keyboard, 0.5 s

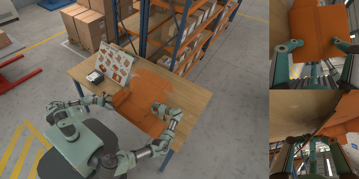R 163 1102 739, -67 48 56, -71 -64 -30, 2, tips 0 -17 146, 5 0 140, -5 -2 139. L -151 1084 764, 99 -4 -14, 2 -92 39, 87, tips 0 60 145, 37 -20 146, -44 -27 150. Base. Camera 1952, 1 76 64, 100 -1 0

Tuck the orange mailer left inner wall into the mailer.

R> a14 r15 s18 i16 q3 l12 L> x2
